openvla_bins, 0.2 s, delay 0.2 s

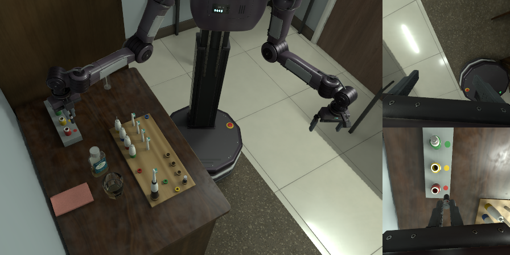R -489 -51 1373, -6 59 80, 77 -48 41, 13. L 579 4 1476, -7 59 81, -100 -1 -8, 110. Base. Camera 1256, 7 -59 -80

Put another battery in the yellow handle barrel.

113 125 139 127 133 134 0 128 128 128 128 128 128 255 128 128 128
